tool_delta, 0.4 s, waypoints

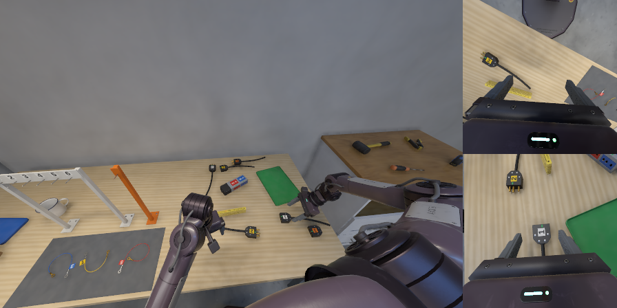R 309 730 407, -57 82 0, 1 1 100, 76. L -91 586 224, 0 100 0, -90 0 -44, 110. Base. Head -26 40. Camera 1630, 0 65 76, 100 0 0

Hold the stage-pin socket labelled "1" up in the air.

R481502561499500499500 L500500500500500500500 B500500500
